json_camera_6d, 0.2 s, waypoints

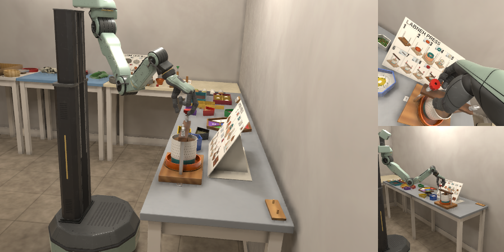R -25 -71 1526, -6 95 29, 97 12 -20, 41, tips 19 28 149, 32 90 150, 8 85 150, -14 48 80. Base. Camera 632, 5 -96 -29
{"arm": {"position": [-0.025, -0.071, 1.526], "rotation": [0.228, -0.273, 0.935, 0.972, 0.120, -0.202], "gripper": 0.041, "thumb": [0.019, 0.028, 0.149], "index": [0.032, 0.090, 0.150], "middle": [0.008, 0.085, 0.150], "ring": [-0.014, 0.048, 0.080]}, "base": [0.000, 0.000, 0.000]}

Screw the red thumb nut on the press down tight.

{"arm": {"position": [-0.055, -0.076, 1.535], "rotation": [0.168, -0.279, 0.945, 0.984, 0.102, -0.144], "gripper": 0.035, "thumb": [0.019, 0.028, 0.149], "index": [0.030, 0.079, 0.149], "middle": [0.008, 0.085, 0.150], "ring": [-0.014, 0.049, 0.079]}, "base": [0.000, 0.000, -0.002]}
